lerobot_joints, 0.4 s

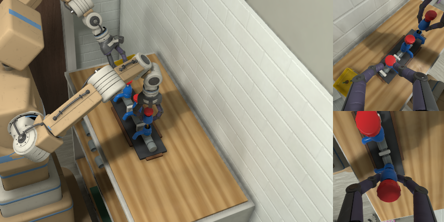R joints 128 -4 -144 70 -45 50 -173, 494 -142 161, 0 0 -100, 94 -33 0, 31, tips 0 -24 145, 0 24 146. L joints 124 30 -107 109 -51 4 -141, 479 97 224, 40 -41 -82, -71 -70 0, 20, tips 0 18 146, 0 -18 147. Torso joints 392. Base. Camera -47 -1191 1512, 34 58 -74, 91 -41 10
{"right_j1.pos": 128.2, "right_j2.pos": -3.8, "right_j3.pos": -143.5, "right_j4.pos": 70.3, "right_j5.pos": -45.0, "right_j6.pos": 49.7, "right_j7.pos": -172.6, "right_grip.pos": 24, "right_thumb_x.pos": 0.0, "right_thumb_y.pos": -23.7, "right_thumb_z.pos": 145.1, "right_index_x.pos": 0.0, "right_index_y.pos": 23.7, "right_index_z.pos": 145.8, "left_j1.pos": 124.2, "left_j2.pos": 29.9, "left_j3.pos": -107.1, "left_j4.pos": 109.1, "left_j5.pos": -51.0, "left_j6.pos": 3.6, "left_j7.pos": -140.7, "left_grip.pos": 16, "left_thumb_x.pos": 0.0, "left_thumb_y.pos": 18.2, "left_thumb_z.pos": 145.6, "left_index_x.pos": 0.0, "left_index_y.pos": -18.2, "left_index_z.pos": 146.9, "t1.pos": 391.6, "forward.pos": 0.0, "left.pos": 0.0, "turn_left.pos": 0.0}

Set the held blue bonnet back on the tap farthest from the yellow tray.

{"right_j1.pos": 128.2, "right_j2.pos": -3.4, "right_j3.pos": -143.5, "right_j4.pos": 70.7, "right_j5.pos": -44.9, "right_j6.pos": 49.4, "right_j7.pos": -172.7, "right_grip.pos": 13, "right_thumb_x.pos": 0.0, "right_thumb_y.pos": 13.9, "right_thumb_z.pos": 124.8, "right_index_x.pos": 0.0, "right_index_y.pos": -28.2, "right_index_z.pos": 109.9, "left_j1.pos": 124.1, "left_j2.pos": 29.8, "left_j3.pos": -107.1, "left_j4.pos": 109.2, "left_j5.pos": -51.0, "left_j6.pos": 3.5, "left_j7.pos": -140.5, "left_grip.pos": 16, "left_thumb_x.pos": 0.0, "left_thumb_y.pos": 18.2, "left_thumb_z.pos": 145.7, "left_index_x.pos": 0.0, "left_index_y.pos": -18.1, "left_index_z.pos": 147.0, "t1.pos": 391.6, "forward.pos": 0.0, "left.pos": -0.2, "turn_left.pos": 0.0}
